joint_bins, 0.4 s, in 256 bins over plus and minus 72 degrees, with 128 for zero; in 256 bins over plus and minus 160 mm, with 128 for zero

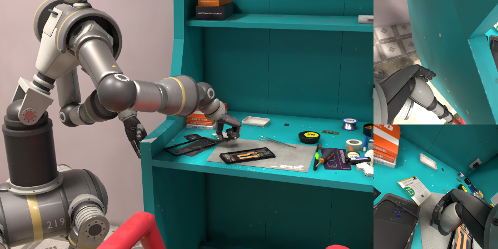R joints -11 75 27 120 54 -43 27, 567 -407 762, 1 1 -100, 100 8 1, 0, tips 15 35 90, 16 44 91, 6 37 58, -8 34 51, -18 34 47. L joints 33 -1 -69 120 1 -85 133, 356 -233 727, -15 -90 -41, -48 -30 83, 81, tips 13 10 103, 18 -89 104, 3 -89 105, -11 -90 102, -24 -88 86. Torso joints 112. Camera -230 -1834 1407, 39 86 -34, 90 -43 -3

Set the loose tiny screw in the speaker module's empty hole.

138 118 121 138 97 101 177 0 128 128 128 128 128 128 128 128 128 128 128 128 128 128 128 128 128 128 128 128 128 128 255 128 128 128 128 128 128 128 128 128 128 128 128 128 128 128 128
